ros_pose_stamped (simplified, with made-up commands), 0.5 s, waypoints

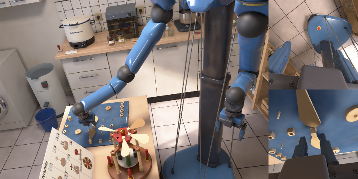R 498 -507 71, -34 -28 -90, 65 -76 -1, 30. L 220 236 175, 0 0 -100, 0 -100 0, 94. Base. Camera 1005 470 1008, -56 -60 -57, -65 75 -14
right_pose: {position: {x: 0.4984, y: -0.5065, z: 0.0709}, orientation: {x: 0.914, y: 0.338, z: -0.213, w: 0.075}}
right_gripper: {position: 0.0297}
left_pose: {position: {x: 0.2199, y: 0.2356, z: 0.1749}, orientation: {x: 1.000, y: 0.002, z: 0.002, w: 0.001}}
left_gripper: {position: 0.0940}
base: {forward: 0.0000, left: 0.0000, turn_left: 0.000}

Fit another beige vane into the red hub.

right_pose: {position: {x: 0.4890, y: -0.5161, z: 0.0438}, orientation: {x: 0.914, y: 0.337, z: -0.210, w: 0.079}}
left_pose: {position: {x: 0.2201, y: 0.2352, z: 0.1750}, orientation: {x: 1.000, y: 0.002, z: 0.002, w: 0.001}}
base: {forward: 0.0001, left: 0.0000, turn_left: 0.000}
